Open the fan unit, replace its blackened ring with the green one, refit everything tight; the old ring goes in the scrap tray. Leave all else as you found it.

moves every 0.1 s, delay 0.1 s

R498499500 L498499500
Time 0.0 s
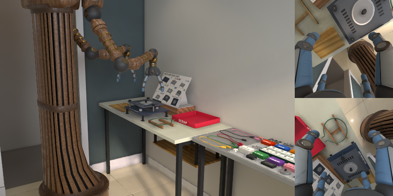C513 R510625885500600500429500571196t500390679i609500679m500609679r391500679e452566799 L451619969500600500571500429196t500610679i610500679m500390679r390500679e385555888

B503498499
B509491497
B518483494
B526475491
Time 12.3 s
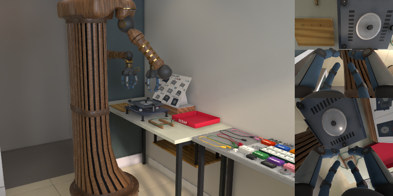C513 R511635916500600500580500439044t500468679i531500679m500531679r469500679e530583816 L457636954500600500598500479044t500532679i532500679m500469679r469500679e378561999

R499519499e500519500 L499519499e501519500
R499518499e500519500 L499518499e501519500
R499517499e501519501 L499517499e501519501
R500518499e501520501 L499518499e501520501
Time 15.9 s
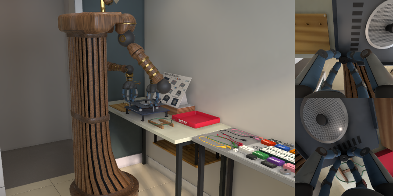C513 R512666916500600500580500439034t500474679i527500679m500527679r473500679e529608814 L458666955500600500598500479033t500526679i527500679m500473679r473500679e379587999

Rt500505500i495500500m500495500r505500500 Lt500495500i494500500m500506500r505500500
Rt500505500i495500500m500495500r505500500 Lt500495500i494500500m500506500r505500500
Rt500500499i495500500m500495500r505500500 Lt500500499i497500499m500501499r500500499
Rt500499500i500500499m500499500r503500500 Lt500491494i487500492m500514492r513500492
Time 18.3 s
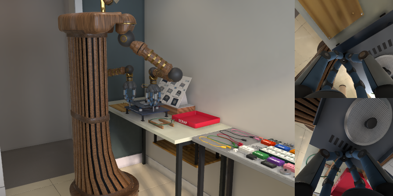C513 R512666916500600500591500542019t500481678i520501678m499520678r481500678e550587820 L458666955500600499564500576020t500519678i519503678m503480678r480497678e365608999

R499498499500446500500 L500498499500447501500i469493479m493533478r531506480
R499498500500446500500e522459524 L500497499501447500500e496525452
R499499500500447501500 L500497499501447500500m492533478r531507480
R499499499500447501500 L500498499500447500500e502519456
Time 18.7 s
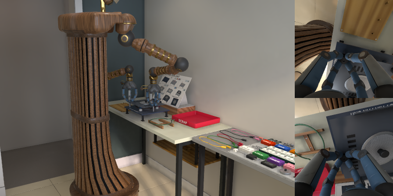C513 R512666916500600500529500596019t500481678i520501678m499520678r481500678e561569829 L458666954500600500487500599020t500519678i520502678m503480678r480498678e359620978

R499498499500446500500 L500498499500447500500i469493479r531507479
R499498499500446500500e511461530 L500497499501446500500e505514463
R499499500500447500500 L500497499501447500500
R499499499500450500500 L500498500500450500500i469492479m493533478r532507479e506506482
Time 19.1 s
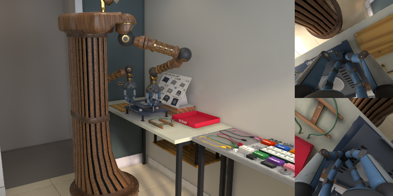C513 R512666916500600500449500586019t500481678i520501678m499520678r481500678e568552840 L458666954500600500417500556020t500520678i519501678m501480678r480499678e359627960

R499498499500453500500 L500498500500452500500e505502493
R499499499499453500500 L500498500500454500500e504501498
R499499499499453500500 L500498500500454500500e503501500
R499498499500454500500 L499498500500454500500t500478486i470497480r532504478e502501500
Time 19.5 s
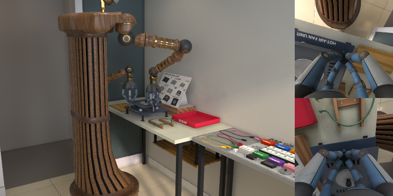C513 R512666916500600500404500528019t500481678i519501678m499520678r481500678e570538852 L458666954500600500401500486020t500520678i519498678m500480678r479501678e359628956

R499498499500454500500 L499498500500454500500e501500500
R499499499500454500500t500523485i468499478m502467478r532502479 L499498500500453500500e501500500
R499499499500454500500e491471531 L499498500500454499500e501500501
R499498499500453500500 L498498500501454499500t500477486i472499481r533502478e500501501
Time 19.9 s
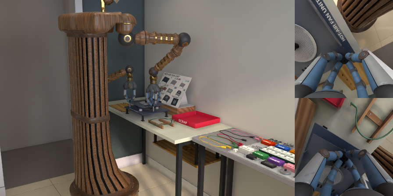C513 R512666916500600500409500458019t500481678i519501678m499520678r481500678e568525864 L459666954499600500436499423020t500520678i518498677m499480678r479502678e360628956

R499499499500453500500 L498498500500454500500e501500500
R499499498500454500500 L498498500500454500500e501500500
R499499498500465500500 L498498499500465500500i472501481r534500477e501500501
R499499499500484499500 L498498499500484500500
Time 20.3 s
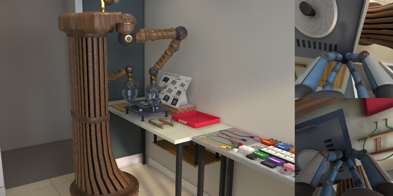C513 R512666916500600500458500409019t500481678i519501678m499520678r481500678e563513878 L459666954500600500500500400020t500520678i518498677m499480678r479502678e360628955

hold
R499498498500500500500
hold
hold
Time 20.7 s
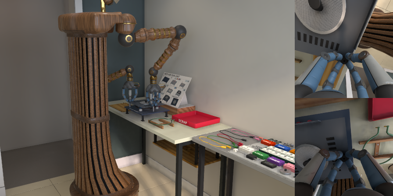C513 R512666917500600500466500406019t500481678i520501678m500520678r481500678e562511881 L459666955500600499508500400020t500520678i518498677m499480678r479501678e360628956

R499499499500501500500t500512493i483499490m501482490r517501490e502503496 Lt500488493i485501491m498517490r518500490e500499504
R499499499500502500500t500499500i499500500m500499500r501500500e505507491 L498498499501502500500t500499500i499500500m500501500r501500500
R499499498500503500500i501500500m500501500r499500500e505508490 L498498499501503500500t500501500i501500500m500499500r499500500e500498510
R499499499500506500500t500499500i501500500m500501500r499500500e506510488 L498498499500506500500t500501500i501500500m499499500r499500500e500497514
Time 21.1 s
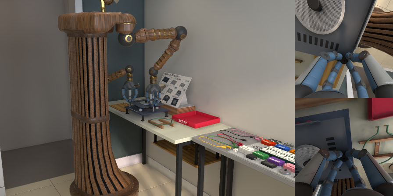C513 R512666916500600500464500407021t500480678i520500679m500520679r480500679e563512879 L459666954500600500507500400022t500521679i519498678m500479679r478501679e360628957

R499500499500524500500t500499499i501501499m500502499r499500499 L499499499500525500500t500502499i501500499m499499499r498500499
R500500499500544500500t500498499i502501499m500502499r498500499 L499500500500544500500t500502499i501500499m499498499r498500499
R500499499500552500500t500492499i508501499m500508499r491500499 L499500499500552500500t500507499i507502499m500493499r493500499e501487536
R499499499500553499500t500491500i509500500m500508500r490500500 L499499499499553500500t500507500i509503500r494499500
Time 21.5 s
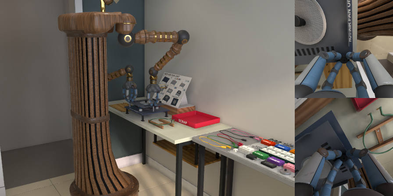C513 R512666916500600500425500434027t500477678i523500678m500523678r477501679e567520869 L458665955500600501461500408028t500524678i523497678m499476678r475501678e360625967

R499500499500553499500t500494501i506500501m500506501r493500501 L499499499499553500500t500505501r496499501e504481542
R499500499500553500500r498500501 L499500500500553499500i504501501m501498501
R499500500501553500500t500501500e502532470 L499500500500553499500e510474547
R499500500501553499500t500501500 L500499500499553500500i499500501
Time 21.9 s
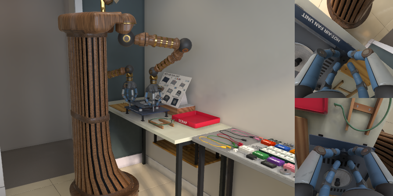C513 R512665916500600499401500510041t500469679i531501679m500530679r469500679e570535854 L458665954500600501406500467040t500530679i530500678m500470679r470500679e361616987

R499499499500553500500 L499499499499553500500
R499499499500553500500e495535473 L499499499500553500500i499500500e519465545
R499500499500553500500 L499499499500553500500
R499500499500552500500 L499499500499552500500
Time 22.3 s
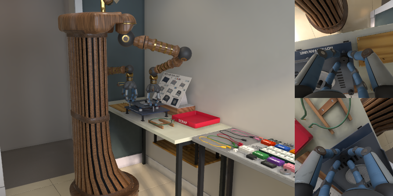C513 R512665916500600499441500580041t500470679i530501679m500530679r470500679e568551841 L458665954500600501412500548040t500530679i530500679m500470679r470500679e370601999

R499500499500547499500i499499500e489532479 L499499500499547500500e521468529
R499500499500543499500 L500499500499542500500e517476520
R499499499500543500500 L499500499499543500500
R499499500500548500500 L499500499500548500500
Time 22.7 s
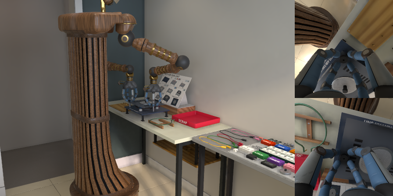C513 R512666916499600499509501600041t500470679i530500679m500530679r470500679e563566831 L458665954500600500466500594040t500530679i529500679m500470679r470500679e380587999

R500500499500552499500e479537481 L499499499500552500500e532458523
R500500499500553499500 L499499500500553500500
R499500499500550499500 L499499500499550500500
R498500499500545499500e482525491 L499499499499545500500
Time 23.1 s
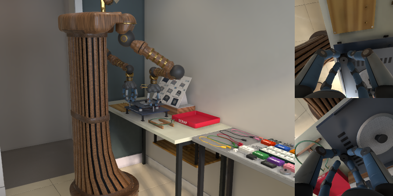C513 R512665916499600500578501563041t500470679i530500679m500530679r470500679e553583821 L458665955500600501544499590040t500530679i529500679m500470679r470500679e394568999

R499499500500542499500e485519493 L499499499500542500500
R499499500500545500500 L499499500500545500500
R499500499500550500500e467536489 L499499500499550500500
R499500499500552499500 L499499499499552500500
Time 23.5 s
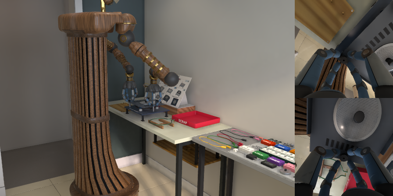C513 R512665916499600500600501497041t500470679i530500679m500530679r470500679e543595817 L458665955500600500592500539040t500530679i529500679m500470679r470500679e410551999

R499499499500551499500t500501500i498500500m500498500r502500500 L500499499500551500500t500498500i498500500m500502500r502500500
R499499499500535499500t500507500i492500500m500492500r507500500e472523498 L500499499500535500500t500492500i493500500m500508500r508500500
R499500499500514499500t500512500i488500500m500488500r512500500 L499499500500514500500t500490500i491500500m500509500r509500500
Rt500503499i495500498m500495498r505500498 Lt500496498i494500498m500506498r506500498
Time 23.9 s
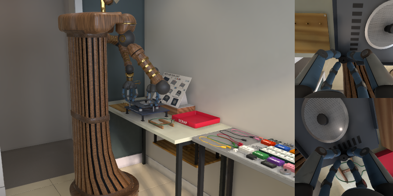C513 R512665916499600500579501439033t500474679i526500679m500526679r473500679e527610814 L458665954500600500598500478032t500525679i526500679m500474679r474500679e427535999

R499500500500497499500t500501500i498500499m500498499r502500499 L499500500500497500500t500498500i499500500m500502500r502500500
R499499500500480500500t500502499i497500498m500498499r502500499 L499500500500480500500t500496498i497500498m500504498r504500498e481518504
R499499499500459500500t500508498i490500497m500491497r509500497 L499499499500459500500t500491497i490500496m500511495r511500495
R499499499500448500500t500512495i483500493m500484493r516500493e542462509 L499499499500448500500t500488494i483500492m500518491r518500491
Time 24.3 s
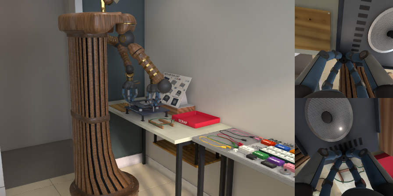C513 R512665916500600500590500457024t500478679i522500679m500522678r478500678e530607814 L458665954500600500600500499024t500522679i522500678m500478679r478500679e423538999

R499499500500446500500t500513493i481500490m500482490r518500490 L499500500500446500500t500488494i483499491m499518490r517500491
R499499499500446501500m500483491r517500491e538459514 L499499499500446500500
R499499499500446501500i482499490 L499499499501446500500r516501491
R499499499500446501500r517500491 L499499499501447500500
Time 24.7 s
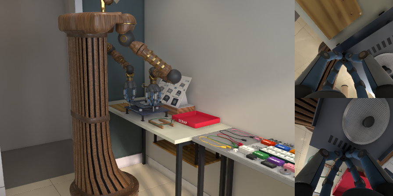C513 R512665916500600500593500538021t500480678i520501679m500520678r480500678e548590819 L458665954500600500567501574021t500520678i520501678m501479678r480499678e404557999

R499499499500446501500t500511494e528458520 L499499499501447499500e461544483
R499499499500446500500 L499499499501447499500
R499499499500446500500 L499499499500447500500
R499499499500447501500e518460525 L500499499500447500500
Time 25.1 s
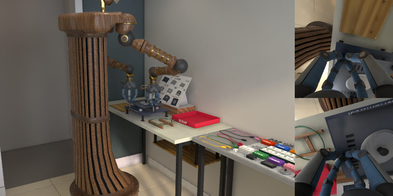C513 R512665916500600500533500594021t500480678i520500679m499520678r480500678e560572827 L458665955500600500491500600021t500520678i520501678m501479678r480499678e387577999

R499499499500447501500 L500499499501446500500
R499499499500446500500 L499499499501446500500e473543462
R499499499500447500500 L500499499500447500500i484498491m497517491r515502492
R499499499499447500500e507463531 L500499499500447500500
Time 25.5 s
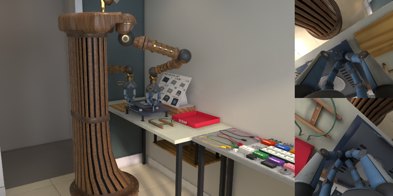C513 R512665916500600500453500588021t500480678i520500678m499520678r480500678e567555838 L458665955500600499420500560021t500520678i520501678m501479678r480499678e372596999

R500499499499446500500 L500499499501447500500
R500499499500446500500i483498490m502483491r518501490e502464530 L500499499501447500500e486535451
R500499499500447500500 L500499499501447500500
R500499499500447500500 L500499499501447500500
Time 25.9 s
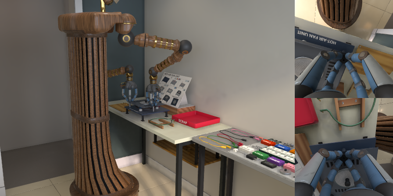C513 R512665916501600500403501524021t500480678i520500679m500519678r480500678e570539851 L458665954500600499402500481021t500520678i520501678m500480678r480500678e363612993

R499499499500446500500e495466533 L500499499501447500500e496525452
R499499499500446500500 L500499499501446500500
R500499499500447500500 L500499499501446500500
R500499499500447500500 L499499499500447500500e502514461
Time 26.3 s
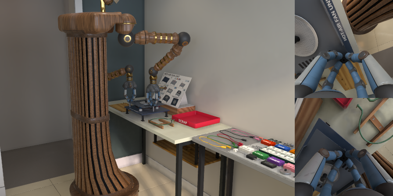C513 R512665916500600500417501444020t500479678i520500678m500519678r480500678e568524865 L458665954500600500449500414021t500520678i520501678m500480678r480500678e359623972

R500499499500448500500 L499499499500449500500
R499499500500465500500 L500499499501466500500
L500499499501487500500
R500499499500498500500
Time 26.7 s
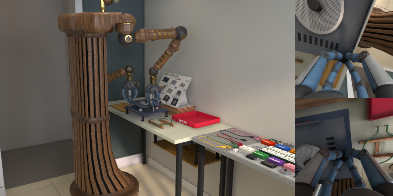C513 R512665916500600501465501406020t500480678i520500679m501519678r480501678e563513878 L458665954500600500508500400021t500520678i520500678m500480678r480500678e359628959

Rt500510495i483499491m499485492r515500492
Rt500508496i487499493m500489494r512500494
Rt500507497i488499494m500490495r511500495 Lt500490494i487498493m499513493r514501493
R499499500500501500500t500503499i495500498m500496498r505500498 L499499499500502500500t500496497i494499497m500506497r506500497
R499499500500502500500t500500499i501500500m501500500r500500499e502505495 L499499500500503500500t500501500i501500500m500499500r499500500e501499505
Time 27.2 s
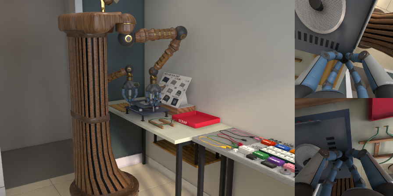C513 R512665916500600500466500406021t500479679i520500679m500520678r480501678e563513878 L458665954500600500509500400021t500520678i520500678m500480678r480500678e360628958

R499500499500503500500t500499500m500501500r499500500e505509490 Lt500501500e501498509
R499500499500504500500t500498499i501500499m500501499r498500499e505511489 L499499499500504500500t500501500i502500500m500498500r498500500
R499499499500520500500t500498500i502500500m500502500r498500500e508517481 L499500499500521500500t500502500i502500500m500498500r498500500e500494519
R499500499500541500500t500496500i505500500m499505500r496500500 L499500499500541500500t500505500i504500500m500496500r496500500
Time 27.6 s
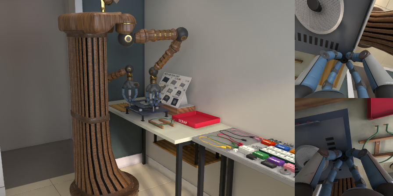C513 R512665916500600500462500408025t500477679i522499679m501521679r478501678e565516874 L458665954500600500504500400025t500522679i522500678m500478679r477501679e360627961

R499500499500551500500t500494500i508500500m499508500r493499500 L500500499500551500500t500508500i508500500m500493500r494499500
R499500499500553500500t500495500r494499500 L500500499500553499500t500506500e503483541
R500499499500553499500i504501500m500504500 L499499499499553499500t500503500i504500501
R499499499500553499500e503532472 L498499500499553500500r498500500
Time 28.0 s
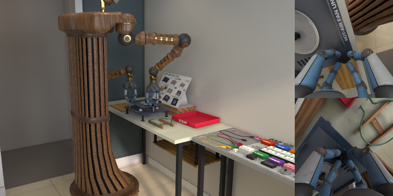C513 R512665916500600500410500456037t500472679i529499679m500528678r473500678e569529860 L458665954500600501437500422038t500529679i529500678m500472678r472500679e360620978

R499500500500553500500t500499500 L499499500500553500500
R499500500500553500500 L500500499500553500500e515470546
R500500499500553499500 L500500499499553500500
R499500499500553499500 L499499500499553500500
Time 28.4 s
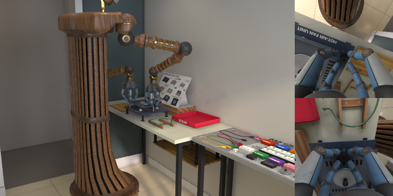C513 R512665916500600499407500537040t500470679i530500679m500529678r471500678e569544847 L458665954500600501400500494040t500530679i530500679m500470679r471500679e366608999

R499500499500553500500e492535474 L499499500499552500500
R499500499501552500500 L499499499499552500500e524463536
R499500499500548499500 L499499499500548500500e520472525
R499499499500544499500 L499499499500543500500
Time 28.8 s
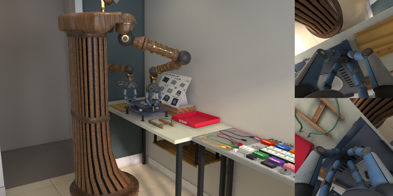C513 R512665916499600500464500593040t500470679i530500679m500529678r471500678e566560834 L458665954500600500428500569040t500530679i530500679m500470679r471500679e377591999

R499499499500543500500 L499500499499543500500
R499500500500547500500 L498500500499547500500e527462523
R499500500500551499500 L499499500500551500500
R499500499500552499500e476537483 L499499499500553500500
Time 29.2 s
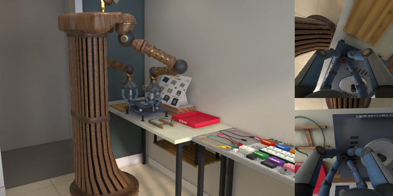C513 R512665916499600500533501594040t500470679i530500679m500529678r471500678e558575825 L458665954500600500490500600040t500530679i530500679m500470679r471500679e388576999

R499500499500551499500e479530487 L499499499499551500500
R499500499500547499500e481525491 L499499499499546500500
R499499499500543500500 L500499500500542500500
R499499499500544500500e473530490 L499499500500544500500
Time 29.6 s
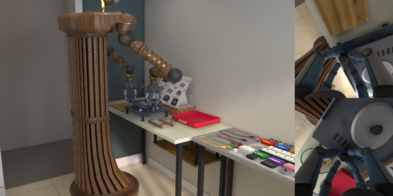C513 R512665916499600500590501543040t500470679i530500679m500529678r471500678e548590819 L458665954500600500563500577040t500530679i530500679m500470679r471500679e404557999

R499500499500548499500 L499499500499549500500
R499500499500552499500 L499499499499552500500
R499500500500553499500e459536496 L499499499500553500500i499500500e542461493
R499500500500539499500t500506500i494500500m500495500r505500500 L499499500500539500500t500494500i494500500m500506500r506500500e528474493
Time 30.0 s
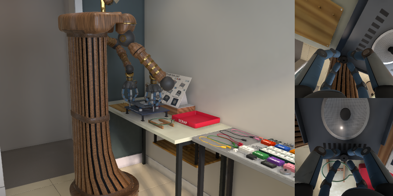C513 R512665916499600500595501470040t500470679i530500679m500529678r471500678e532605814 L458665954500600500599500514040t500530679i530500679m500470679r470500679e421540999

R499499499500518499500t500511500i489500500m500489500r511500500 L500500500500518500500t500488500i488500500m500511500r511500500e508492498
Rt500511500i489500500m500489500 L499500500m500511500r511500500e493506502
R499500500500498499500t500503499i494500498m500495498r505500498 L499500499500498500500t500497498i494500497m500506497r506500497e487512504
R499500500500483500500t500506496i490499494m500492495r508500495 L499499500500483500500t500495496i489500494m500511494r510500494e478521504
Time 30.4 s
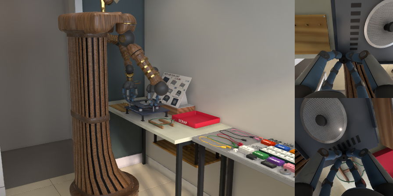C513 R512665916500600501578501438025t500478680i523500680m500522679r478500679e524612814 L458665954500600500597500476025t500521679i522500680m500477680r478500679e427535999

R499500499500462500500t500510493i485499490m500485490r515500490 L499500500500462500500t500490493i483499490m500517490r516500490
R499499499500449500500 L499499499500450500500t500489494m500516491
R499499499500446500500i486498492e543461511 L499498499500446500500
R499498499500446500500m501487493r513501493 L499498499500446500500
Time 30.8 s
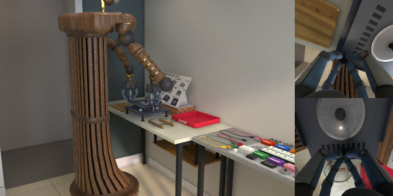C513 R512666916500600500598500483022t500479678i521501677m499520677r480499677e536602815 L458665955500600500597500526023t500521678i520501678m500478678r478500678e413548999

R499498499500446501500m502488493 L499498499501446500500t500491495
R499498499500446501500i487497493r513502493e533457517 L499499499501447500500e461545486
R499498499500446500500 L500498499501447499500
R499498499500447500500 L500498499501447499500
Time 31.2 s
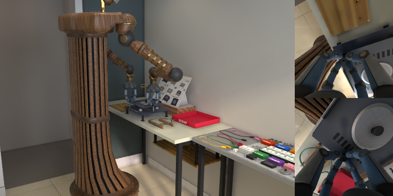C513 R512666916500600500579500562022t500479677i521501677m499520677r480499677e552584821 L458665955499600500545501589023t500521677i520501678m500478678r479500678e394568999

R499498499500447501500e524459522 L499499499500447500500
R499498499500450501500 L500498499500450500500
R499498499500455501500 L500498499501455500500e482529478
R499498499500457500500 L500498499501457500500
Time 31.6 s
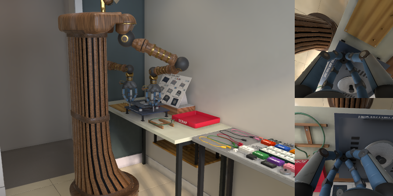C513 R512666916500600500509500600022t500479677i520501677m499520677r479500677e563567830 L458665955500600499467501594023t500521677i521501678m500478678r479501678e379587999

R499498499500454500500 L500498499501454500500
R499498499500449500500e510463527 L500498499501449500500
R499498499500447500500 L500498499501447500500
R499498499500447500500i487496493 L500499499501447500500
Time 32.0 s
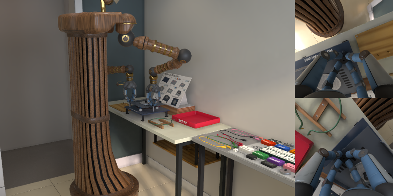C513 R512665916500600500440500580022t500479677i520501677m499520677r479500677e568552840 L458665954499600500412500548023t500521677i521501678m500479678r479501678e369601999

R499498499500446500500 L500499499501447500500e485534452
R500498499499446500500 L500498499501447500500
R500498499499447500500e499463532 L500498499501446500500
R499498499500447501500 L500499499501446500500
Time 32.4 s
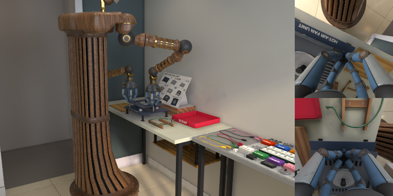C513 R512665916501600500400501509022t500479677i521501677m500520677r479500677e570536853 L458665954499600499406499467023t500521678i520501678m500479678r479501678e362615987

R499498499500446500500 L500498500501447500500e498521455
R499498499500446500500 L499498499501447500500
R499498499500447500500e488467535 L499499499501447500500e502515461
R499498499500451500500i487496493m502488494r513502493 L499498499501451500500
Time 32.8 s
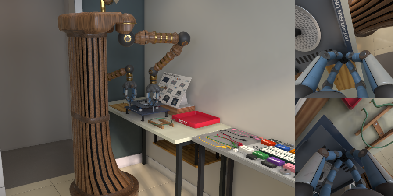C513 R512665916501600500426501432022t500479677i521500677m500520677r479500677e567522867 L458665954500600499461499408023t500521678i520501678m499479678r479501678e359624967

R500498499500470500500 L499498499501470500500
R499498499500490500500 L500498499500490500500
L500498499
hold
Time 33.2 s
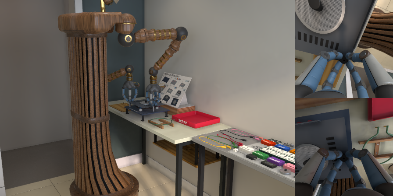C513 R512665916501600501466501406022t500479677i521500677m500520677r480500677e564514876 L458665954500600500509500400023t500521678i520501678m499479678r479501678e360628959

hold
Li485499491m500514492r516498491
hold
R499497500
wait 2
R499497499500501500500t500507496i490497494m501491495r510501495e501501497 L499498500500501500500t500493497i489499494m501511495r512498494
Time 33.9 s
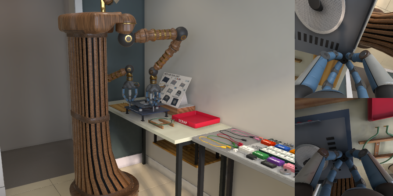C513 R512665916500600500465501406022t500479677i521500678m500520677r480500677e564514877 L458665954500600499508500400023t500521677i520501678m499479678r478501678e360627959

R499497499500502500500t500502499i496499499m500497499r503500499e504505492 L499498500500502500500t500498499i496500498m500504498r504499498e501499506
R499497499500502500500t500499500i501500500m500501500r499500500e505507489 L499498499501502500500t500501500i501500500m500499500r499500500e501496510
R499498500500506500500t500499500i501500500m500501500r499500500e505510487 L499499499501506500500t500501500i501500500m500499500r499500500e501496512
R499499499500524500500t500498499i501500499m500502499r498500499 L499499500500525499500t500502500i502500500m500498500r498500500
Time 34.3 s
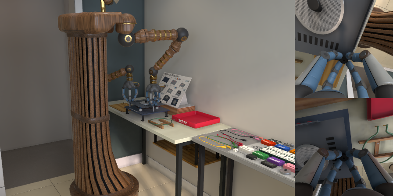C513 R512665916500600500463500407024t500478678i522500678m500521678r479500678e565516873 L458665954500600500506500400025t500522678i521501678m499478678r477501678e360627961

R499499499500544500500i502500499m500502499r498500499 L499499500500544499500t500502500i502500500m500498500r498500500
R499499499500552500500t500496500i503500500m499504500r496500500 L499499499500552500500t500505500i506500500m500495500r495500500e503486538
R500500499500553500500i504500500 L500500499500553500500t500505500i506500500m501495500r495499500
R500500499500553500500t500496501i504500501m500504501r496500501 L499500499500553500500i505500500
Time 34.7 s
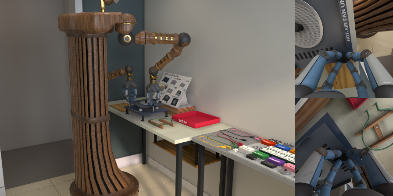C513 R512665916500600500419500442029t500475677i524500678m501524677r476500677e569527861 L458665954500600500451500413030t500525678i524500678m499475678r475501678e360622975

R499500499500553499500i503500501m500503501r497500501e502533472 L499499500499553500500t500502501m501497501e510475546
R499500500500553499500t500498501i502500501m500503501r497500501 L499499500499552500500t500501501i502500501
R499499500500553500500 L499500499500552500500t500501501
R499499499500553500500i501500500e495534473 L499499499500553500500t500501500r499500500
